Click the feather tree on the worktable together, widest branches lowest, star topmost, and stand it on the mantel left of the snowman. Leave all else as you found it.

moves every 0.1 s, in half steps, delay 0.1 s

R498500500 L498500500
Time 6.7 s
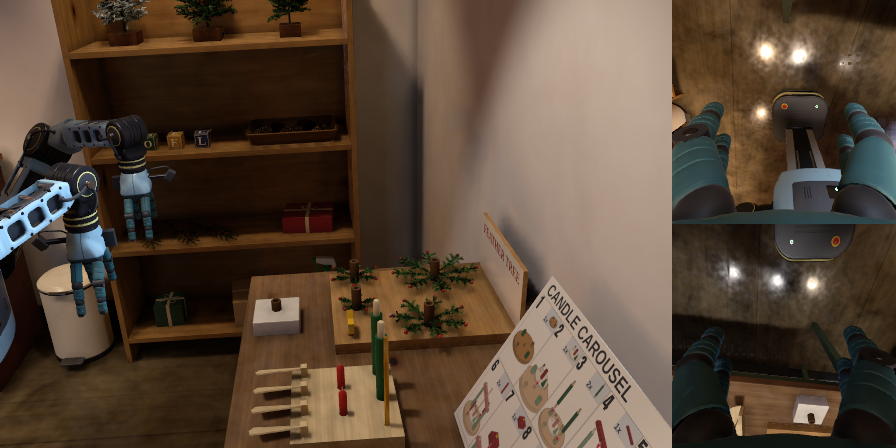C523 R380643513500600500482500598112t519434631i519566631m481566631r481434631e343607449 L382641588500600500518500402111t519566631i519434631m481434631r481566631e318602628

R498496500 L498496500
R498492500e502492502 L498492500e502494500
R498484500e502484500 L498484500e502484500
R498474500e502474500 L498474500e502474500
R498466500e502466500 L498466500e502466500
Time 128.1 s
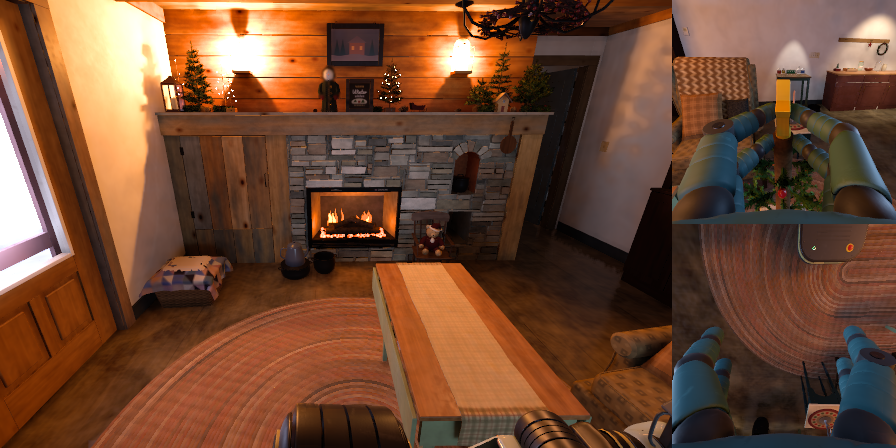C520 R583595148500600500494500600112t519434631i519566631m481566631r481434631e524554100 L618595301599500488488499401006t518510631i519488630m481484630r481515631e495632303

B499503500
B498506501
B496511501
B495516500
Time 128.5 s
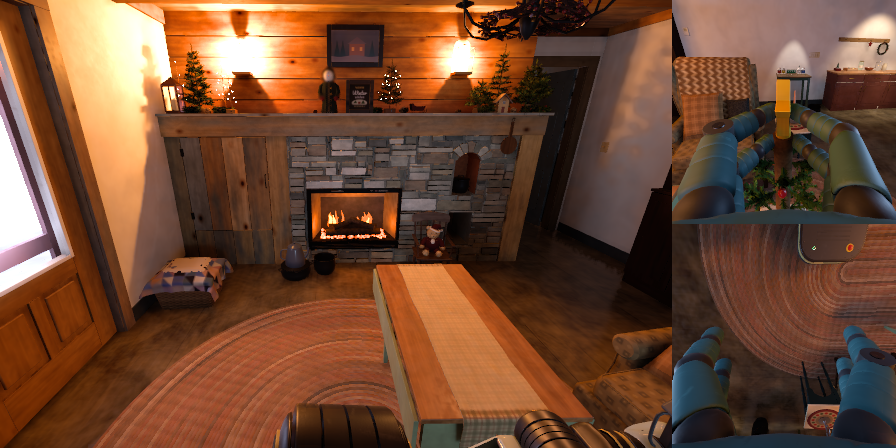C520 R583596148500600500494500600112t519434631i519566631m481566631r481434631e524554102 L618595301599500488488500401006t518510631i519488630m481484630r481515631e495632304

B493521500
B491526501
B490530501
B489534501
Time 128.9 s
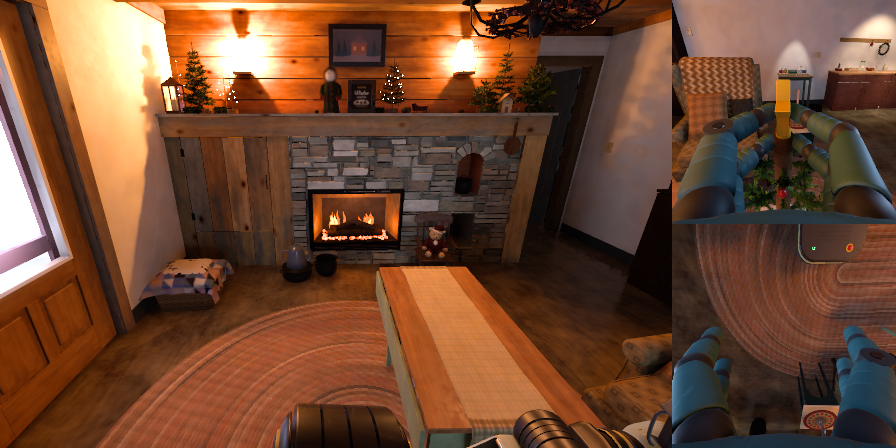C520 R583595148500600500494500600112t519434631i519566631m481566631r481434631e524554102 L618595301599500488488499401006t518510631i519488630m481484630r481515631e494632304

B487538501
B486542501
B485546501
B483550501
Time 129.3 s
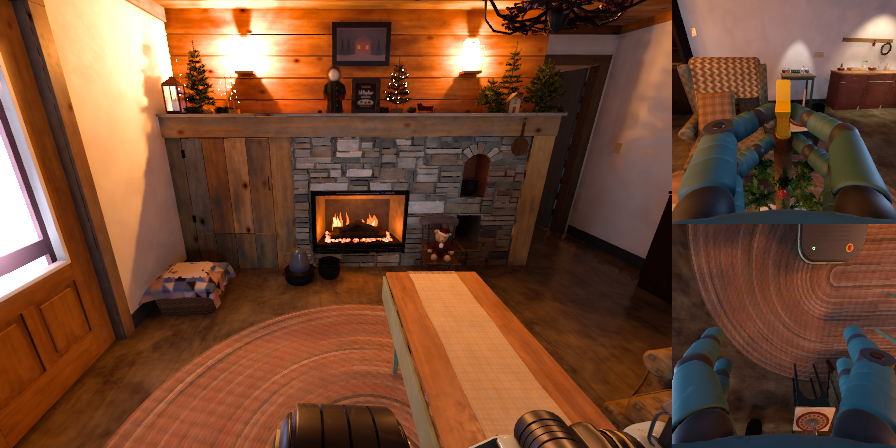C520 R583595148500600500494500600112t519434631i519566631m481566631r481434631e524554102 L618595301599500488488499401006t518510631i519488630m481484630r481515631e495632304

B482554502
B481557502
B480559501
B480561501
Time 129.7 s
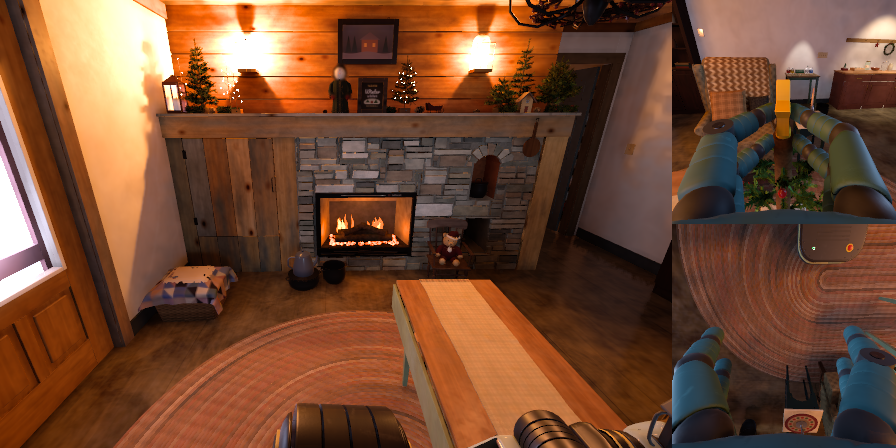C520 R583595148500600500494500600112t519434631i519566631m481566631r481434631e524554101 L618595301599500488488499401006t518510631i519488630m481484630r481515631e495632304

B479564502
B478566502
B477568502
B477569502
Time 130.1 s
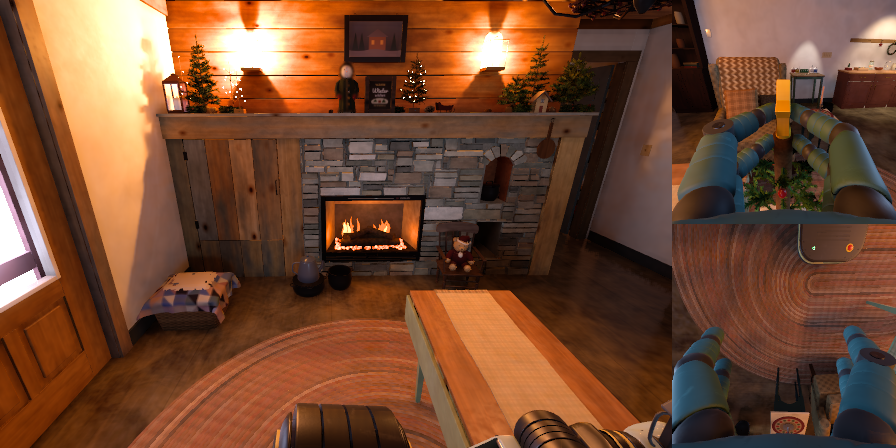C520 R583595148500600500494500600112t519434631i519566631m481566631r481434631e524554102 L618595301599500488488499401006t518510631i519488630m481484630r481515631e495632304

B477570502
B477571502
B476571502
B476571501
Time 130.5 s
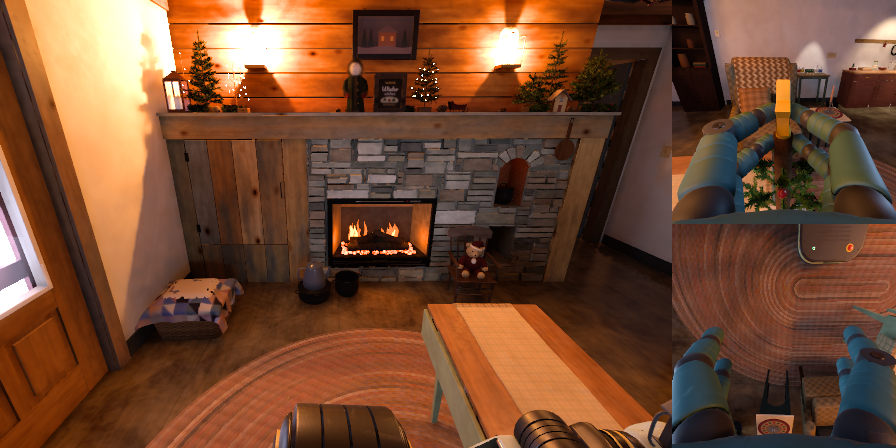C520 R583595148500600500494500600112t519434631i519566631m481566631r481434631e524554101 L618595301599500488488499401006t518510631i519488630m481484630r481515631e495632304

B477570501
B477570502
B477569502
B477567502
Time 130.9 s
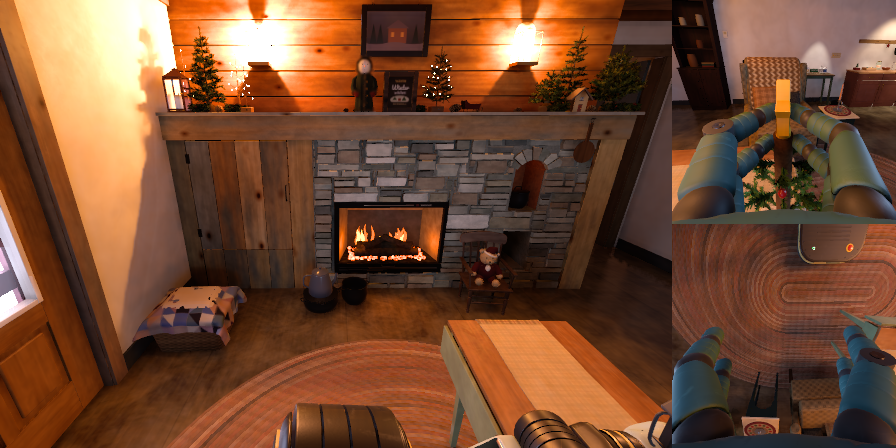C520 R583595148500600500494500600112t519434631i519566631m481566631r481434631e524554101 L618595301599500488488499401006t518510631i519488630m481484630r481515631e495632303

B478565502
B479564502
B480562501
B480559501
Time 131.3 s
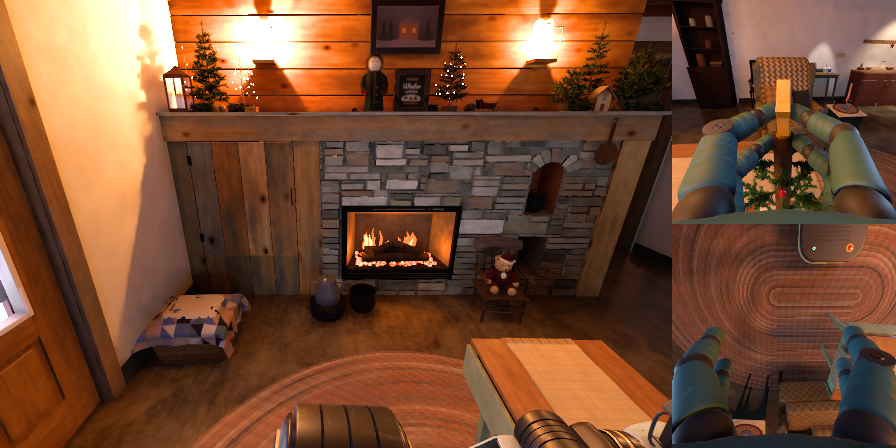C520 R583595148500600500494500600112t519434631i519566631m481566631r481434631e524554101 L618595301599500488488499401006t518510631i519488630m481484630r481515631e495632303

B481556502
B482553502
B484549501
B485546501
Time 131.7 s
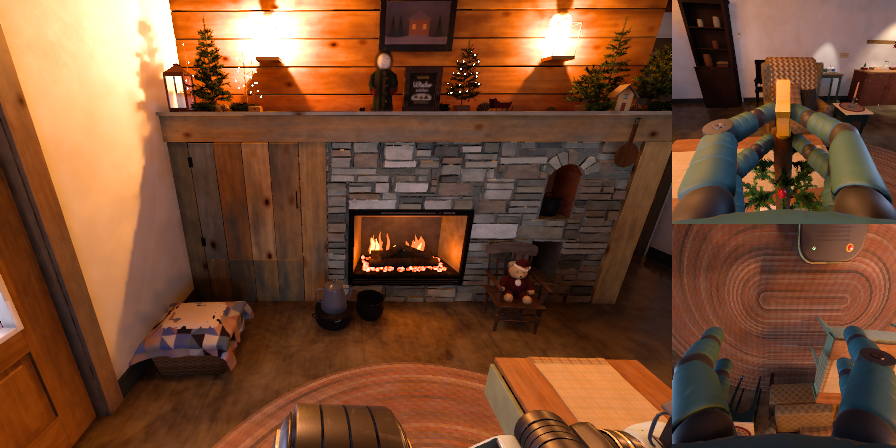C520 R583595148500600500494500600112t519434631i519566631m481566631r481434631e524554101 L618595301599500488488499401006t518510631i519488630m481484630r481515631e495632303

B486542501
B487538501
B489534501
B490530501
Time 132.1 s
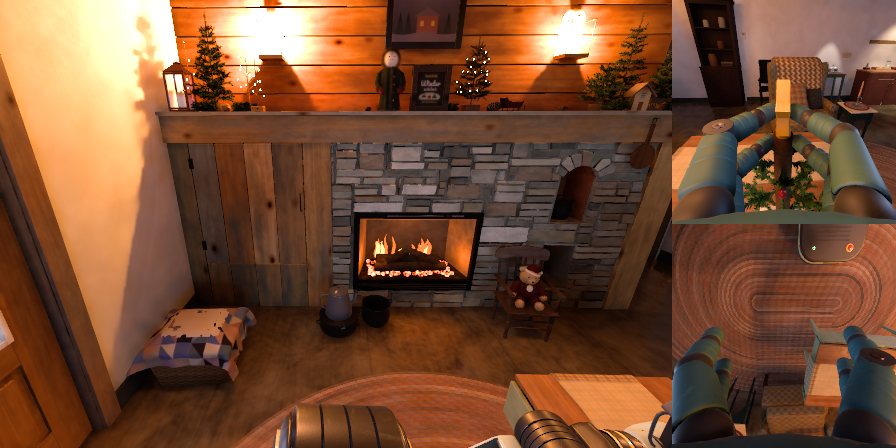C520 R583595148500600500494500600112t519434631i519566631m481566631r481434631e524554100 L618595301599500488488499401006t518510631i519488630m481484630r481515631e495632303

B492525501
Lt501484493 B493520500
B495515500
B496511500
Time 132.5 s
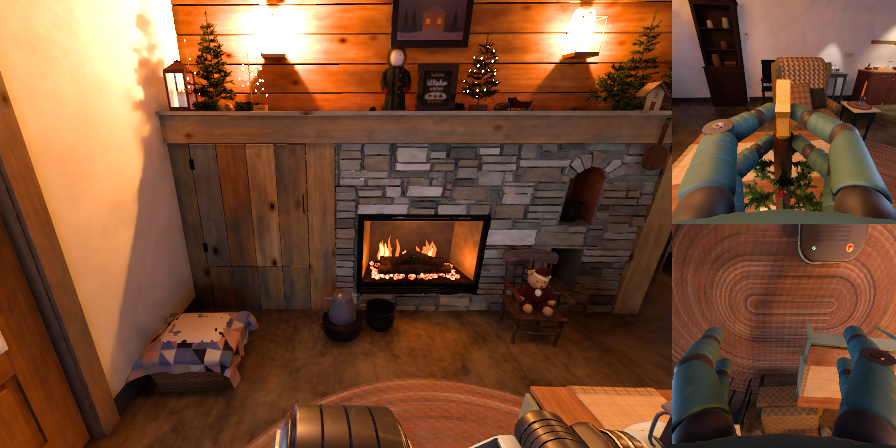C520 R583595148500600500494500600112t519434631i519566631m481566631r481434631e524554100 L618595301599500488488499401006t518510631i519488630m481484630r481515631e495632303

B498506500
hold
hold
hold
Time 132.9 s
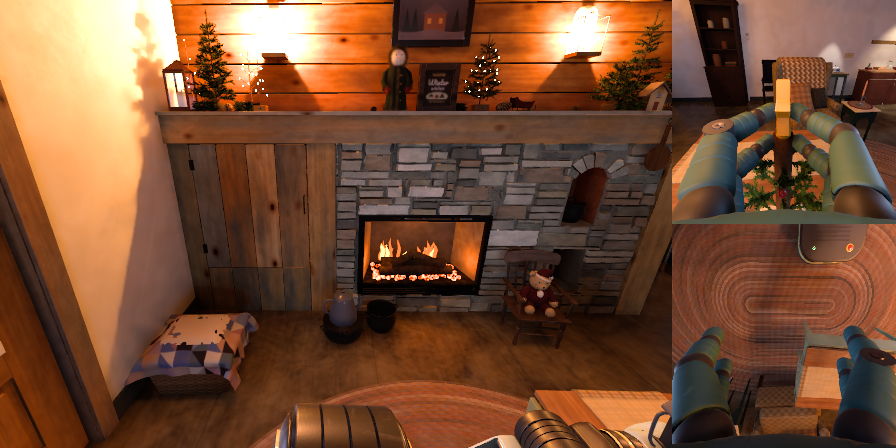C520 R583595148500600500494500600112t519434631i519566631m481566631r481434631e524554100 L618595301599500488488499401006t519510631i519488630m481484630r481515631e495632303

hold
hold
hold
hold
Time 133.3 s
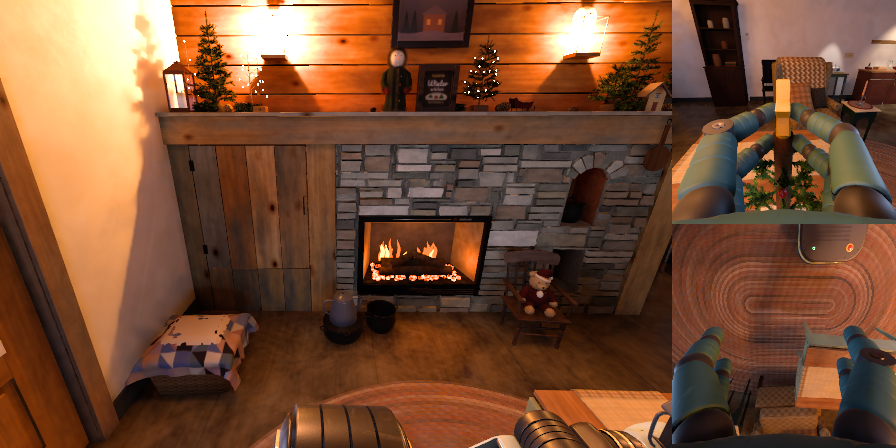C520 R583595148500600500494500600112t519434631i519566631m481566631r481434631e524554101 L618595301599500488488499401006t519510631i519488630m481484630r481515631e495632304

hold
hold
hold
B500503500
B500506500
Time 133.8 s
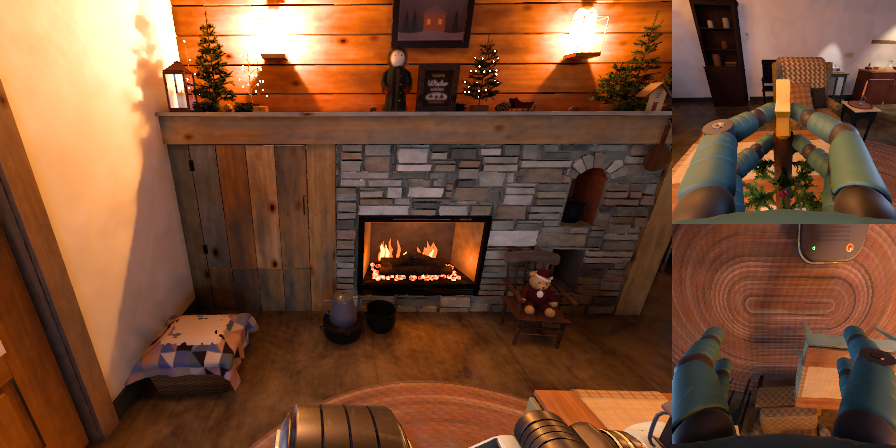C520 R583595148500600500494500600112t519434631i519566631m481566631r481434631e524554101 L618595301599500488488499401006t519510631i519488630m481484630r481515631e495632304

B500510499
B500513499
B499516499
B499519499
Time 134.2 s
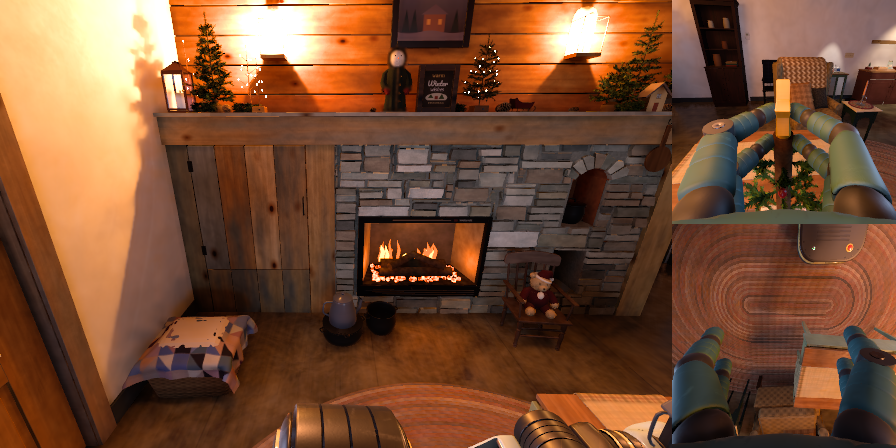C520 R583595148500600500494500600112t519434631i519566631m481566631r481434631e524554101 L618595301599500488488499401006t519510631i519488630m481484630r481515631e495632303

B499523499
B500526499
B500529499
B499531499
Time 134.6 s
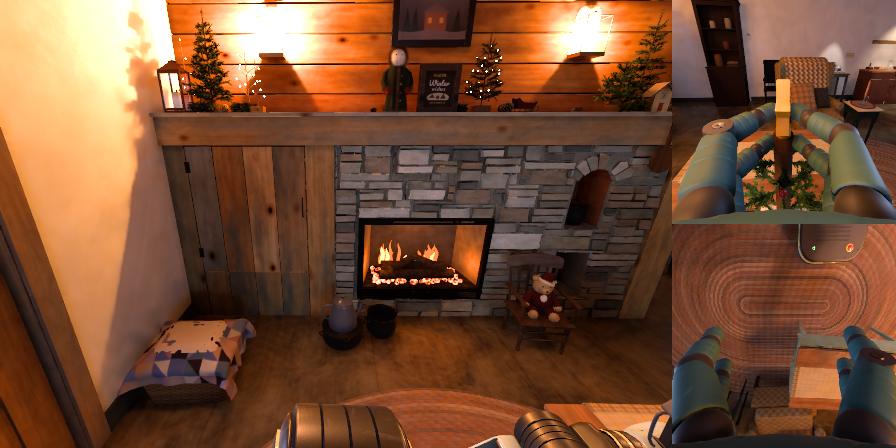C520 R583595148500600500494500600112t519434631i519566631m481566631r481434631e524554100 L618595301599500488488499401006t519510631i519488630m481484630r481515631e495632302

B499535498
B499538498
B499541498
B499543498
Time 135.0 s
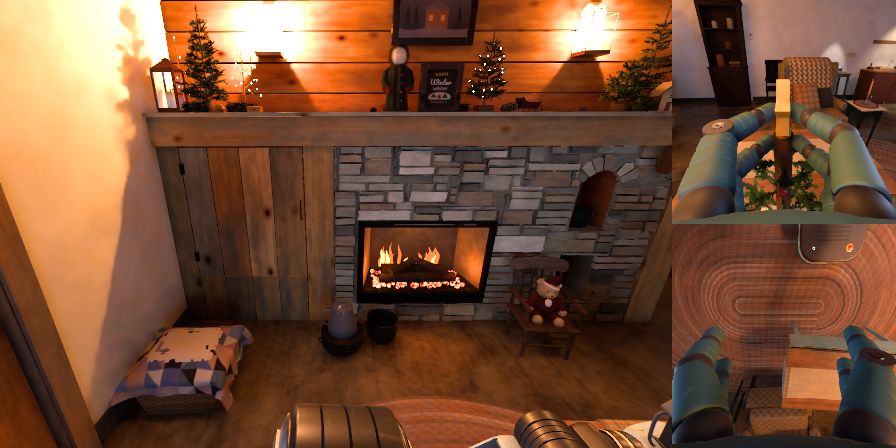C520 R583595148500600500494500600112t519434631i519566631m481566631r481434631e524554099 L618595301599500488488499401006t519510631i519488630m481484630r481515631e495632302

B499546498
B499549498
B499551498
B499553497
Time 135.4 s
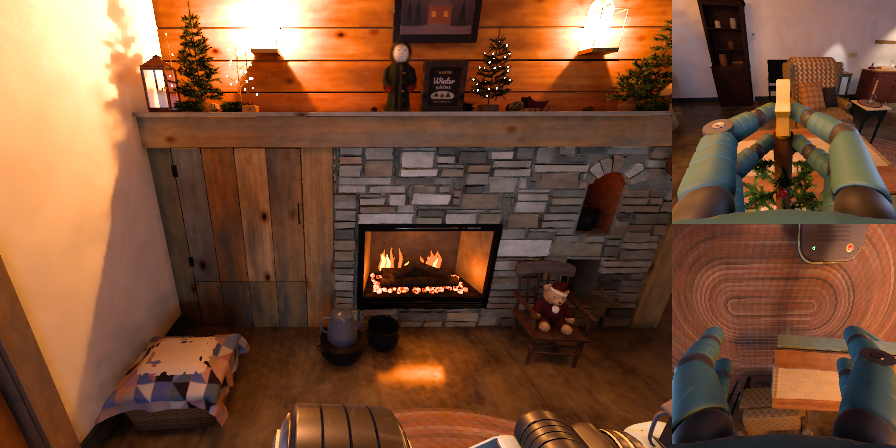C520 R583595148500600500494500600112t519434631i519566631m481566631r481434631e524554099 L618595301599500488488499401006t519510631i519488630m481484630r481515631e495632301

B499556497
B499558497
B499560498
B499562497
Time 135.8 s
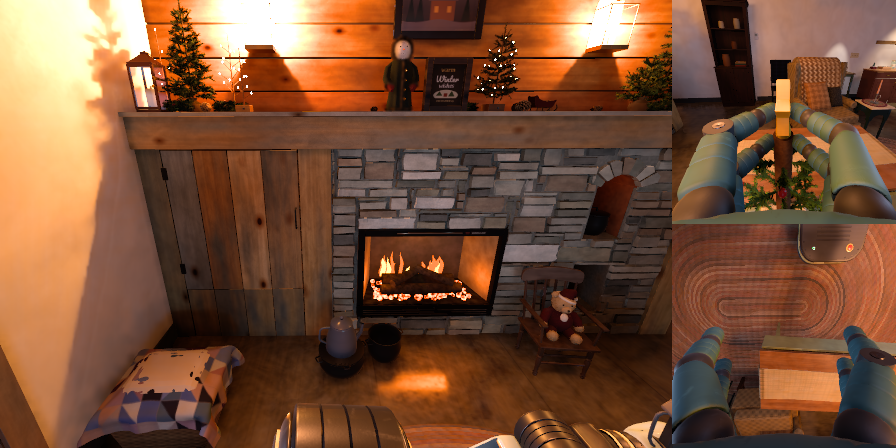C520 R583595148500600500494500600112t519434631i519566631m481566631r481434631e524554098 L618595301599500488488499401006t519510631i519488630m481484630r481515631e495632301

B499564497
B499565497
B498567497
B498568497
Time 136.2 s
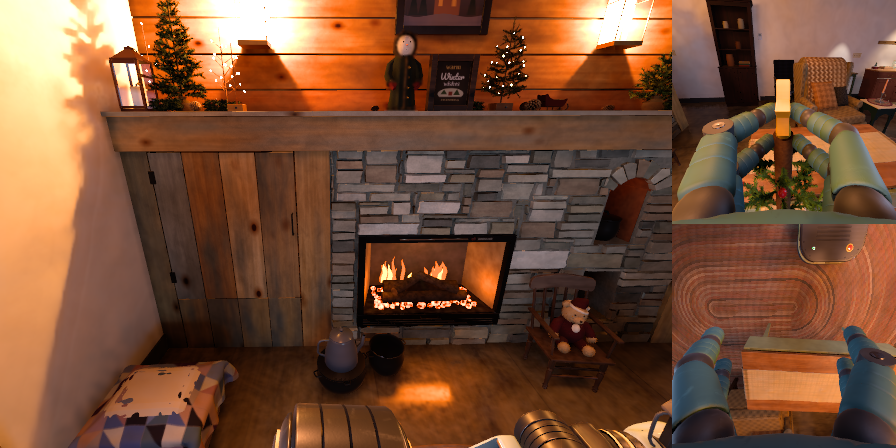C520 R583595148500600500494500600112t519434631i519566631m481566631r481434631e524554098 L618595301599500488488499401006t519510631i519488630m481484630r481515631e495632300

B499570497
B499571497
B499572496
B498572496
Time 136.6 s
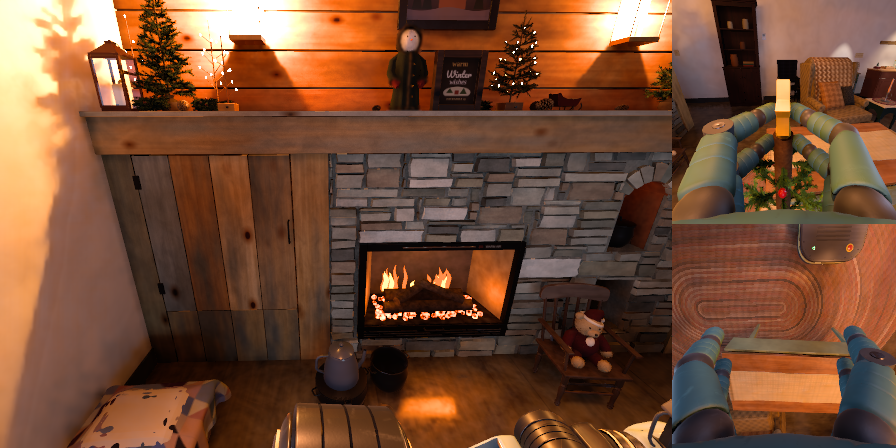C520 R583595148500600500494500600112t519434631i519566631m481566631r481434631e524554097 L618595301599500488488499401006t519510631i519488630m481484630r481515631e495632300

B498573497
B498573497
B499574496
B499574496
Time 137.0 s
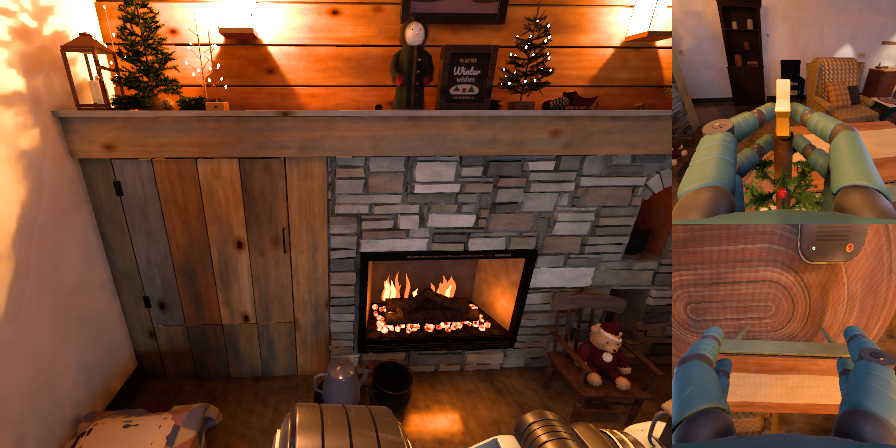C520 R583595148500600500494500600112t519434631i519566631m481566631r481434631e525554097 L618595301599500488488499401006t519510631i519488630m481484630r481515631e495632300

B499574497
B499574497
B498574497
B498574496
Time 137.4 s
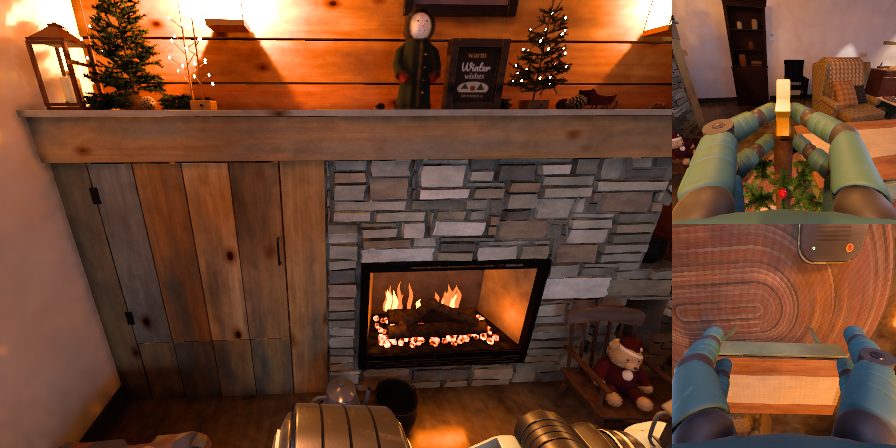C520 R583595148500600500494500600112t519434631i519566631m481566631r481434631e524554097 L618595301599500488488499401006t519510631i519488630m481484630r481515631e495632299

B498573496
B499572496
B499571497
B499571497
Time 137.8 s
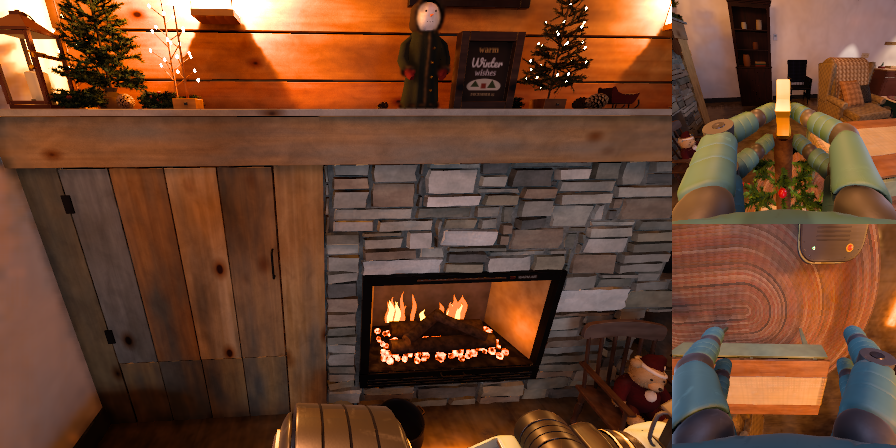C520 R583595148500600500494500600112t519434631i519566631m481566631r481434631e525554097 L618595301599500488488499401006t519510631i519488630m481484630r481515631e495632299

B498569497
B499568497
B499567497
B499565497
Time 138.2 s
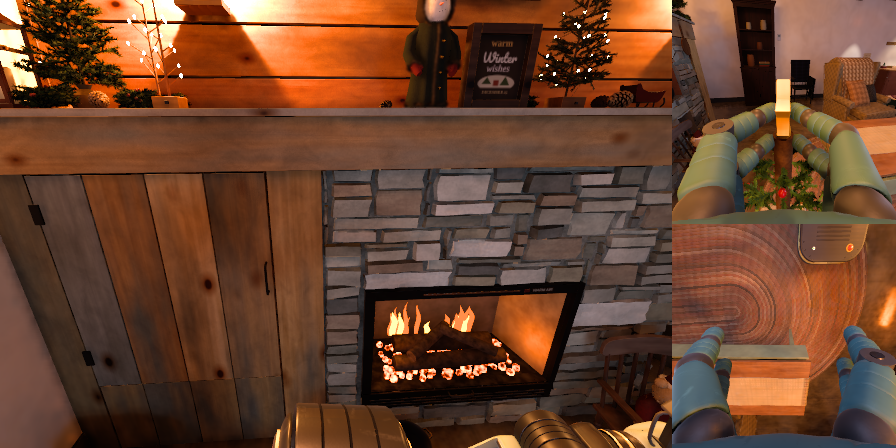C520 R583595148500600500494500600112t519434631i519566631m481566631r481434631e524554097 L618595301599500488488499401006t519510631i519488630m481484630r481515631e495632300

Lt500484492m500524489 B498563497
B499561497
B499560497
B498558497
